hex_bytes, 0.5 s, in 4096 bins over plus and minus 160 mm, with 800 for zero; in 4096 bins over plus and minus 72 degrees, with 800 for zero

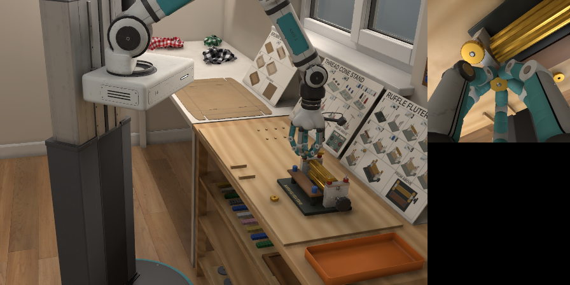R 307 670 1480, 0 100 0, -96 0 -29, 20, tips 0 -17 146, 15 -8 145, 15 11 146, -8 18 147, -16 -8 146. Base. Camera 792, 1 40 92, 100 -3 0

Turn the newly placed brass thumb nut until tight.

8067F88098008007F3F8480D7F48088287E28287F18048007DE7E17FB7E1886802800800800
